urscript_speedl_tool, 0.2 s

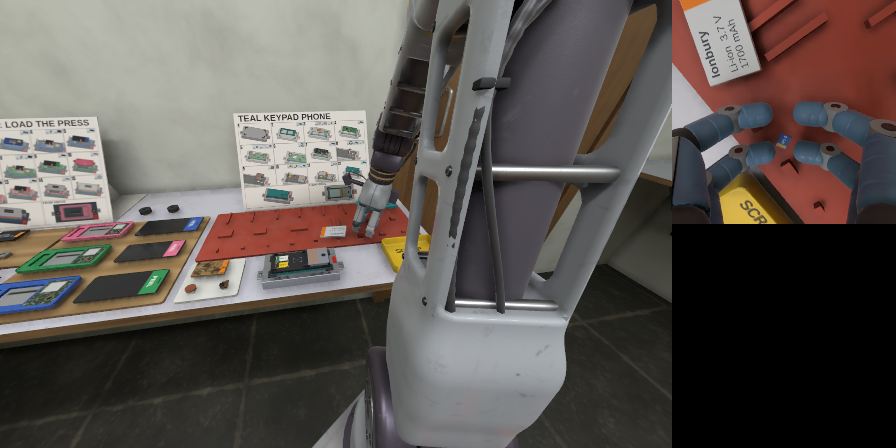R 79 351 500, -16 99 7, 38 0 92, 15, tips 18 -16 131, 18 15 131, -18 15 131, -18 -16 131. Base. Head -41 34. Camera 368, 0 56 83, 100 0 0

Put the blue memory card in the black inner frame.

speedl(in_tool([-0.005, 0.000, 0.028, 0.00, 0.00, 0.00]), a=5)
rq_move(225)
set_thumb([0.000, 0.000, 0.000])
set_index([0.000, 0.000, 0.000])
set_middle([0.000, 0.000, 0.000])
set_ring([0.000, 0.000, 0.000])
set_base([0.000, 0.000, 0.00])
set_head([0.00, 0.00])
